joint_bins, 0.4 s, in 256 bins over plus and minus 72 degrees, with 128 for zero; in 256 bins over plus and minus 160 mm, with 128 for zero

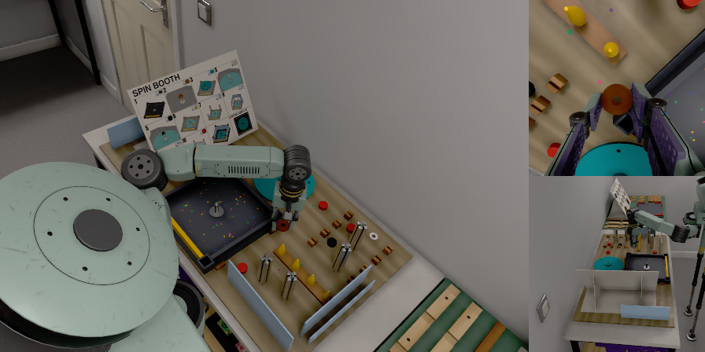R joints -74 111 78 111 66 93 97, 645 108 91, 0 0 -100, -69 73 0, 35. Torso joints 609. Base. Camera 108 -318 1023, 48 47 -74, 77 -63 9

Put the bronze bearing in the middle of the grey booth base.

120 128 126 130 127 129 77 55 128 128 128 128
